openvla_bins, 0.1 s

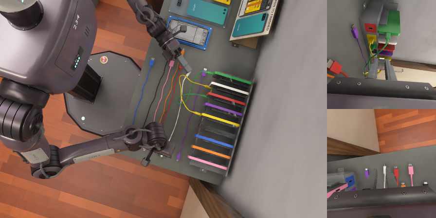R -7 179 1261, 10 45 89, -91 -31 26, 21. L 97 -156 1271, 59 80 0, 6 -5 -100, 16. Base. Camera 1334, 0 -10 -99

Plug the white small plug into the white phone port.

129 128 132 130 121 132 48 128 128 128 128 128 128 0 128 128 128
